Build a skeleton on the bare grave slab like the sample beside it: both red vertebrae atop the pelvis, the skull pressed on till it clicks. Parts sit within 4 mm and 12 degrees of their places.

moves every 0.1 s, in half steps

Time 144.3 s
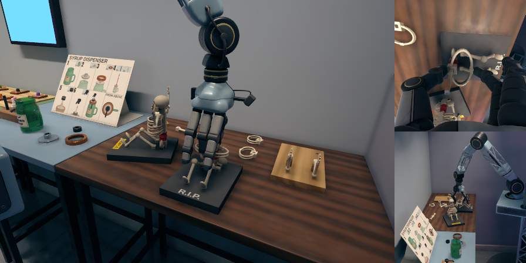C522 R515569396500600499457499410057t500459675i530600674m500540678r470595676e445409380

Rt500499500
Rt500499500m500500499
Rt500497500m500502499
Rt500494500i500508495m500505500r500510495
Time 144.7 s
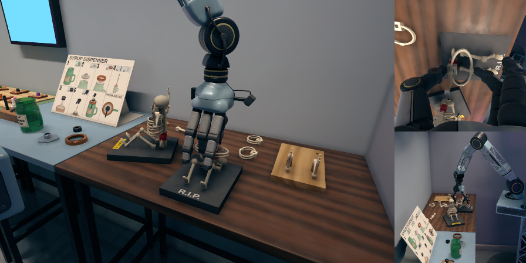C522 R515569396500600499457499410060t500458675i530600674m500541678r470595676e445409380

Rt500494500i500514491m500505500r500517491
Rt500496500i500515491m500503500r500519489
R500498500i500514490m500501500r500516489
R500488500i500511491r500513490
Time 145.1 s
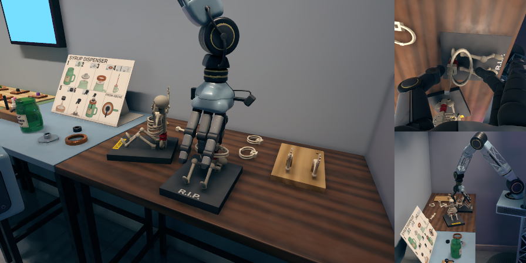C522 R515569396500600498457499410070t500452675i530616664m500546678r470613666e445409380

R503474501i500505496r500511491
R514460514500496500500i500508493
R527456526500488500500i500505496
R535470534500464500500i500505496
